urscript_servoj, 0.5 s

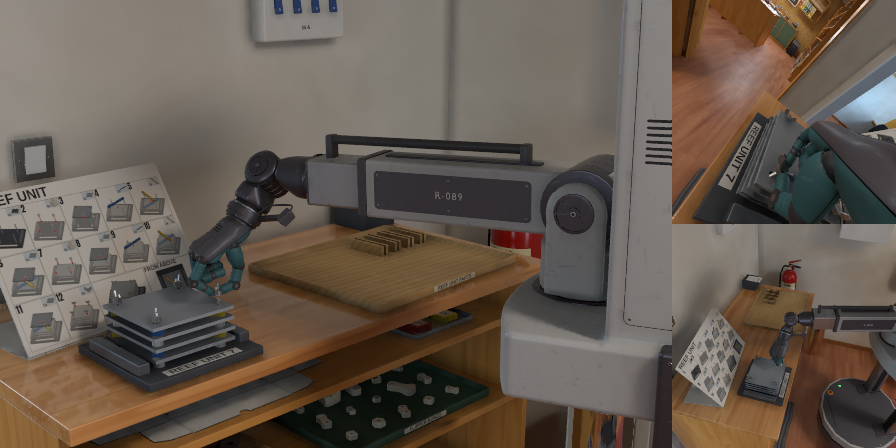R joints 5 89 83 35 -71 -72, 683 54 106, 5 -1 -100, 50 86 2, 0, tips 18 35 104, 19 59 104, 7 33 77, -8 29 70, -18 31 62. Torso joints 684. Base. Camera -170 1301 627, 43 -87 -25, -90 -44 -1
servoj([0.0872, 1.5519, 0.083, 0.6123, -1.2422, -1.2611])
rq_move(255)
set_thumb([0.018, 0.035, 0.104])
set_index([0.019, 0.059, 0.104])
set_middle([0.007, 0.033, 0.077])
set_ring([-0.008, 0.029, 0.070])
set_little([-0.018, 0.031, 0.062])
set_torso([0.684])
set_base([0.000, 0.000, 0.0000])

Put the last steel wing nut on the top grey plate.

servoj([0.0944, 1.5474, 0.081, 0.6274, -1.2322, -1.2784])
set_thumb([0.017, 0.036, 0.103])
set_index([0.019, 0.056, 0.102])
set_ring([-0.009, 0.029, 0.068])
set_little([-0.017, 0.031, 0.063])
set_base([0.000, 0.000, 0.0002])
